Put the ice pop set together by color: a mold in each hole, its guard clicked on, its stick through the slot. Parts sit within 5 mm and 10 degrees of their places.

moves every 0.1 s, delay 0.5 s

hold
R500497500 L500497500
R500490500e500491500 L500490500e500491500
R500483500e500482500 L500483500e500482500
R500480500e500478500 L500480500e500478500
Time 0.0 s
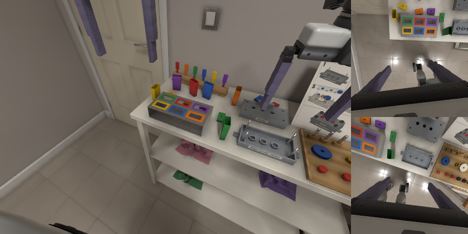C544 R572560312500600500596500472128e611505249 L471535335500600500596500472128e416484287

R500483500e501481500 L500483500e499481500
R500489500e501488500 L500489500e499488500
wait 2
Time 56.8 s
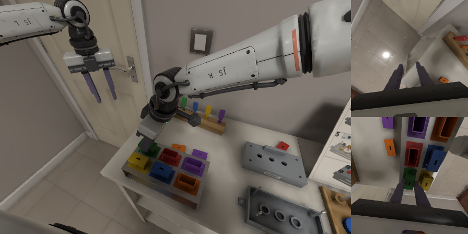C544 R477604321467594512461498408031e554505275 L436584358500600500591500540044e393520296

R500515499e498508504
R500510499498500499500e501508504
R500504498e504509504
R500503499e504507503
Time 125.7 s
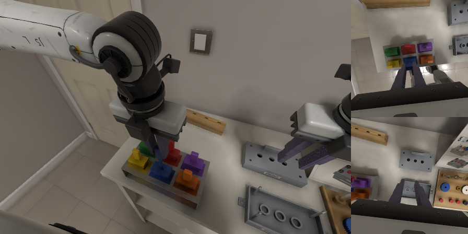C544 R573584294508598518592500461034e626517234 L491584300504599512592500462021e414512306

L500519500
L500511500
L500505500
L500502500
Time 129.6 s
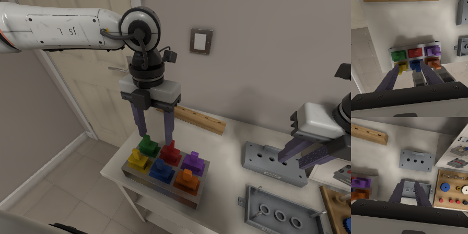C544 R573584294508598518592500461034e626517235 L489587313499600491592498462072e415518309

hold
L500505501
L500511500
L500514500
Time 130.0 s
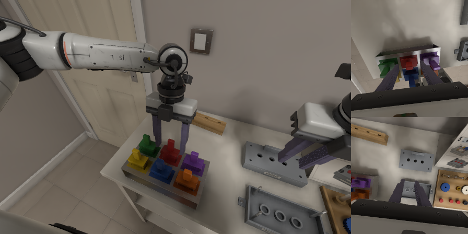C544 R573584294508598518592500461034e626517234 L497600314497598481592496462072e425525314

L500513500
L500508500
hold
hold
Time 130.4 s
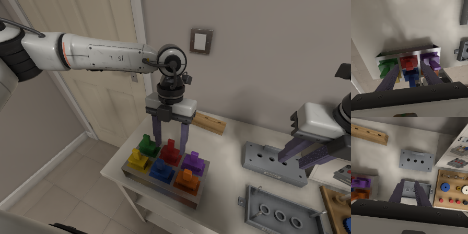C544 R573584294508598518592500461034e626517234 L497600314497598481592495462072e425526314

hold
L500500500500500500482
hold
hold
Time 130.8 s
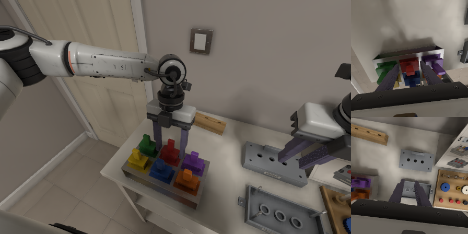C544 R573584294508598518592500461034e626517234 L496606314497598481592496462072e425528314

hold
hold
hold
hold
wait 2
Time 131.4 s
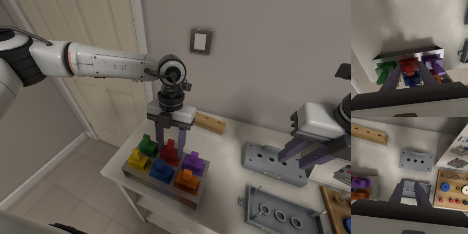C544 R573584294508598518592500461034e626517234 L497606314497598481592496462058e425528314

L500499501
L500498500502500500500e500494499
L500498499505500499500
L500498499508500499500
L500499499508500499500
L500500499508500499500
L499500499508500499500
L500500499506500499500
L500502500503500499500
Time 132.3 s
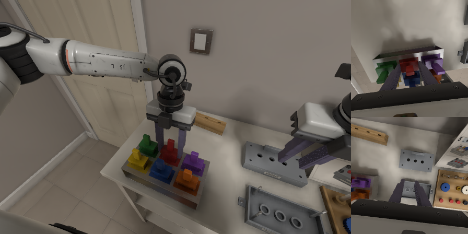C544 R573584294508598518592500461034e626517234 L497605314498599485592496462058e425526314

L500503500
hold
hold
L500501500500500500516
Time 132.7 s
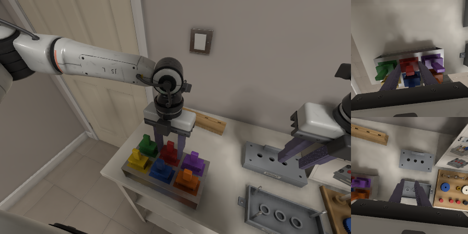C544 R573584294508598518592500461034e626517234 L496605313499600498592500461058e423524313

hold
hold
hold
L500497500
L500484500
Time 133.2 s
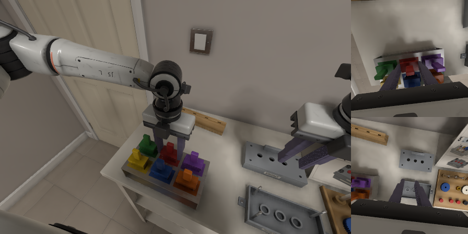C544 R573584294508598518592500461034e626517234 L496606313500600500592500461058e423524313

L500471500
L500464500
L497464501e496483494
L481469506e481486490
